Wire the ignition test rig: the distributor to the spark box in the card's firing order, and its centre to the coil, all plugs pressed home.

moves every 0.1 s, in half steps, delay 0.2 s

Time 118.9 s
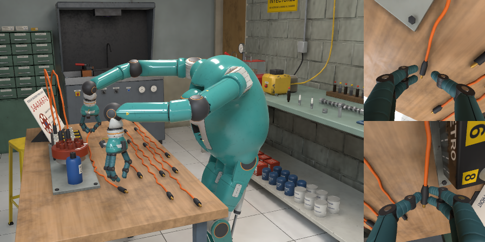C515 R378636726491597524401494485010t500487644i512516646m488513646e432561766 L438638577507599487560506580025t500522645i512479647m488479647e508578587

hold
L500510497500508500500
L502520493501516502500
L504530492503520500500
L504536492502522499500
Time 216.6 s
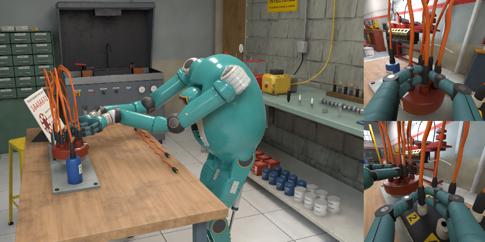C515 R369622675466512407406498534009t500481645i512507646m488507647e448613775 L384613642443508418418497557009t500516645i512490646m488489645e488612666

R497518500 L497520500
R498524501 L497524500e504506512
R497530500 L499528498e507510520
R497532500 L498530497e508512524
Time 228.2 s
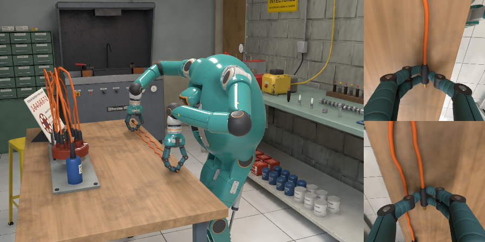C515 R426648780491599511406495466009t500485644i512510646m488512646e463569839 L487648623500599486594505534010t500515643i512487645m488489646e547592586

R509446488t500518492i500486494 L500448510e480452490
R502474493 L501476504
Ri500485493
R500502500 L500500500502500499500
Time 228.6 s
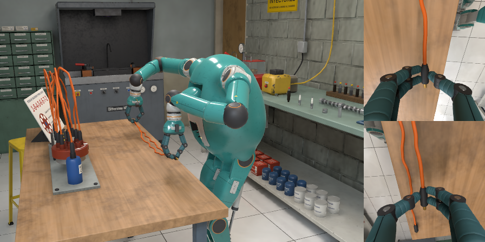C515 R427635778490599511406494466009t500485644i512511646m488512646e463563839 L486635625499599485594506534010t500515644i512487645m488489646e543584584

hold
hold
hold
R496492495496500498500 L494492499502498503500
R493480488490500497500 L489480496509494508500
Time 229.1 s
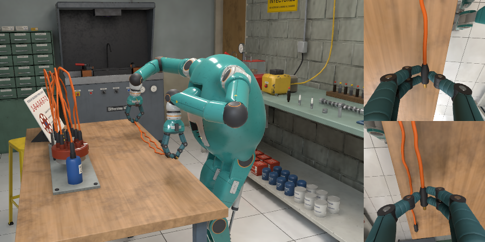C515 R427635778490599511406494466009t500485644i512511646m488512646e463563839 L486635625499599486594505534010t500515644i512487646m488489646e542583584

R489462481483502497500 L481462491515490514500
R484448475478502497500 L477448489519488519500
R480438473475502496500 L472440489522488523500
R480436470475502496500 L470438487523486525500
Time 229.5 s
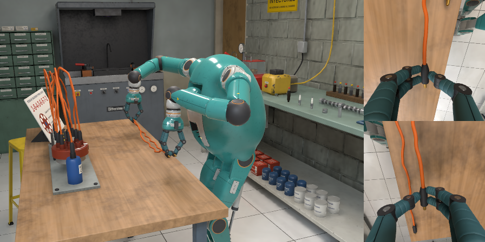C515 R426631775492600504406494467009t500485644i512511646m488512646e464560839 L484630624494599492592509538010t500515644i512487646m488489646e546580583

R479436468475502496500 L470436487522484523500
R479438468474502495500 L470436487522486523500
R479438468472502496500 L469436488523486525500
R480438470472504496500e502486499 L469438488523486525500
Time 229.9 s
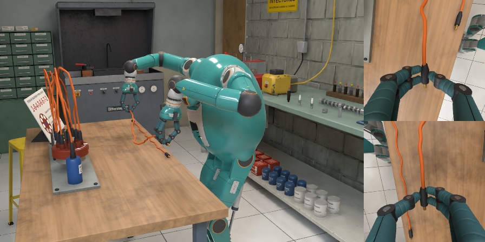C515 R422617768495599485405490470009t500485644i512511646m488512646e465555840 L477617622477597506585517550010t500515644i512487646m488489646e555572581

R480436470474504495500e498488497 L470438487523486525500
R479438468474502495500 L470438487523484525500
R479438468472502496500 L470436487523484525500
R479438468472502496500 L469438488524486522500
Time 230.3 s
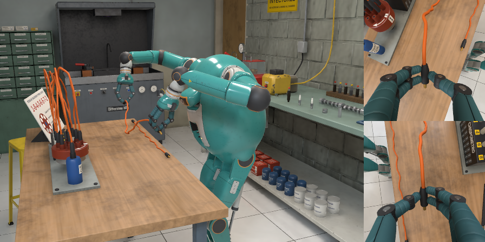C515 R417602761498594465404488475009t500485644i512511646m488512646e465552839 L470603619457588519575523562010t500515644i512487646m488489646e562568581

R480438470475502496500 L469438488524486522500
R481438467475502496500 L469438488523486525500
R480444463474504495500 L467444492523484525500
R479450458475508496500 L463452497521484522500
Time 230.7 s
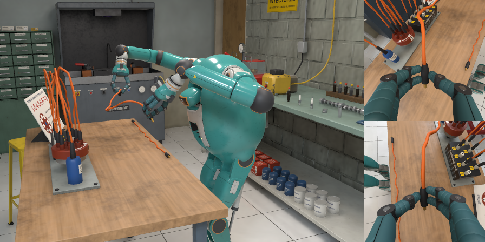C515 R412588753500585447403487479009t500485644i512511646m488512646e463553838 L463588617440575527563523574010t500515644i512487646m488489646e565571582

R480464445476516498500 L456464508518484521500
R481478434479524498500 L450478520517482520500
R481490427480528497500 L443490527517480517500t500483492i500515493m500515493
R477492422480530497500t500520491i500484492m500485494 L441494531517480517500
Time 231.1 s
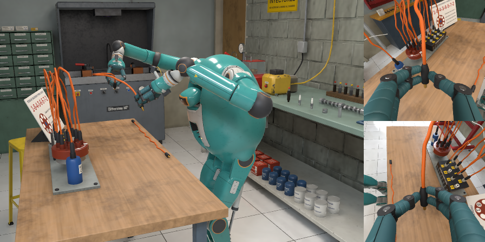C515 R408577743498574432402487489009t500485644i512511646m488512646e458556834 L454577616425559530549520585010t500515644i512487646m488489646e563575582

R478494419479532498500t500522489i500481491m500483492 L439494532516480518500t500480491i500517493m500517492
R481494420479532498500t500525487i500479489m500481491e475506473 L441494531516482518500t500477489i500518492m500519491
R482494421480532497500t500526486m500480490 L441494531516482518500t500476488i500519491m500520490
R481494420482532499500 L441494531516480518500i500520491m500521490
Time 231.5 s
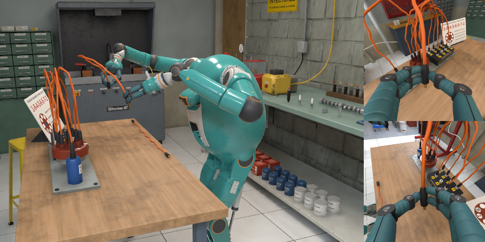C515 R403575726483563425401489513009t500485644i512511646m488512646e453560829 L441575623414545524533514593010t500515644i512487645m488489646e554579582

R479496421482530499500i500478489 L441496531516480515500
R479496424480530500500 L441496528515482516500
R476508433481532501500 L441506518512484516500t500481492i500516493m500517493
R472526446481532504500 L442518506511488514500
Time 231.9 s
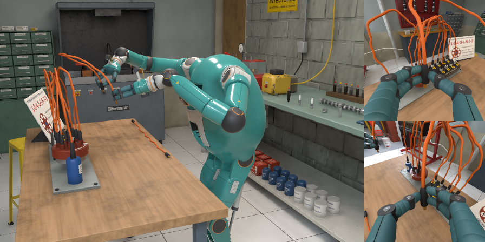C515 R399573708467553422407495536009t500485644i512511646m488512646e446562820 L427573629406531516519506598010t500515644i512487645m488489645e539591587

R468546464482530509500 L444534489504496512500t500482492i500515493m500515493
R463560480482530513500 L448546476500502510500t500483492i500514494
R460568487484530515500 L449552471497504510500m500514493
R460572490485530516500 L447554469497504510500
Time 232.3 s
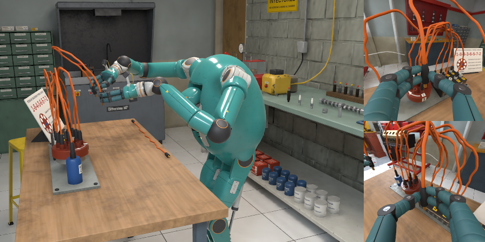C515 R392578696448541425418499557009t500485644i512511646m488512646e440571811 L414577631402520510510501599010t500515644i512487645m488489646e529602595

R458572491483532517500e519612456 L446554468497504510500
R457572489483532517500 L447554469497504510500
R459570488485530516500 L449552471499504508500
R462566489488526514500e552612429 L451550474498504507500
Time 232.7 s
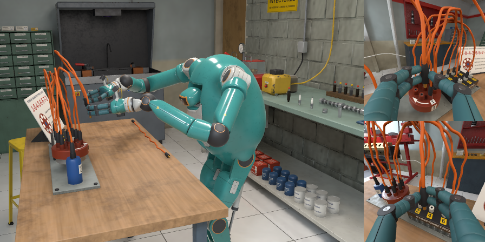C515 R383593693428526435433499574009t500485644i512511646m488512646e442594802 L403588624402513513514504599010t500515644i512487645m488489646e528606597

R463560487490520510500e555600427 L454546482498504504500
R465552486495514506500e542568436 L457540489500502503500t500480491i500516493m500516493
R466540485498506504500 L462534499t500483493i500514495m500514494
R469532485t500523489i500480490m500481492 L466528505
